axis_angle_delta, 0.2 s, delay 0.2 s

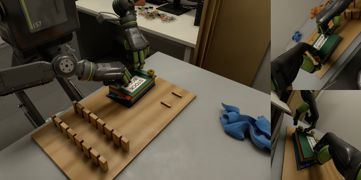R 460 35 861, 22 38 -90, 44 78 44, 0, tips 21 44 80, 17 51 125, 6 44 74, -10 40 67, -23 39 60. L 409 146 876, 0 0 -100, -94 34 0, 38, tips 15 -20 124, 24 -73 125, 6 -73 125, -10 -40 66, -21 -39 60. Base. Camera 870 -370 1314, -51 58 -64, 75 66 -1

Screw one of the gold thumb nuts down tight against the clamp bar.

right position: 0.1 -0.2 -0.8; rotation: -0.75 0.59 -0.29 0.8; thumb: 0.0 0.0 0.0; index: 0.0 0.2 0.0; middle: 0.0 0.0 0.1; ring: 0.0 0.0 0.0; little: 0.0 0.0 0.0
left position: 0.3 -0.1 0.0; rotation: 0.01 0.00 1.00 36.2; gripper: 3.8; thumb: -0.1 0.1 0.0; index: 0.0 0.0 0.0; middle: -0.1 0.0 0.0; ring: 0.0 0.0 0.0; little: 0.0 0.0 0.0
base: 0.0 0.0 0.0
